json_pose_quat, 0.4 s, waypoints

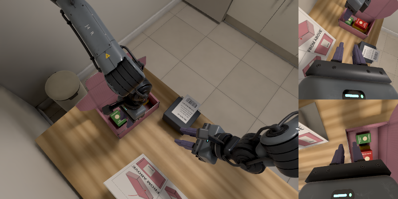R 504 1 922, 28 -9 -96, -38 -92 -2, 28. L 496 204 1018, -3 -67 -74, -100 5 0, 30. Base. Camera 658 149 1595, -37 -15 -92, -44 90 3
{"right": {"position": [0.504, 0.001, 0.922], "rotation": [0.019, 0.969, -0.195, 0.149], "gripper": 0.028}, "left": {"position": [0.496, 0.204, 1.018], "rotation": [0.259, 0.642, -0.678, 0.248], "gripper": 0.030}, "base": [0.000, 0.000, 0.000]}

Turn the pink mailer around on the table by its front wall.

{"right": {"position": [0.492, 0.013, 0.896], "rotation": [0.039, 0.962, -0.196, 0.187]}, "left": {"position": [0.497, 0.204, 1.018]}}
